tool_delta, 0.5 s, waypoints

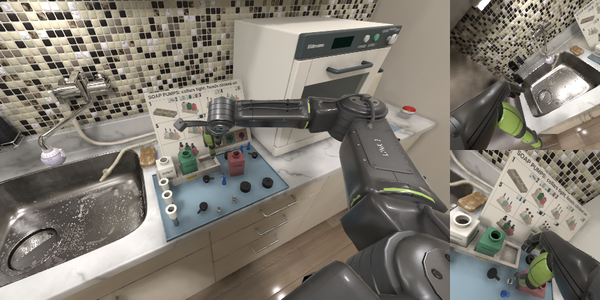R -51 413 477, -1 100 0, -25 0 97, 50, tips 15 14 124, 24 79 126, 6 79 125, -10 40 66, -21 39 59. L -532 136 19, 0 100 0, 47 0 -88, 96, tips 15 12 123, 21 -106 124, 4 -106 125, -13 -107 122, -28 -104 102. Base. Head -28 41. Camera 1404, 0 66 75, 100 0 0

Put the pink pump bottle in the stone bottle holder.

R404493514501498500499t500500500i500500500m501500500r500500500l500500500 L501500500 B500500500
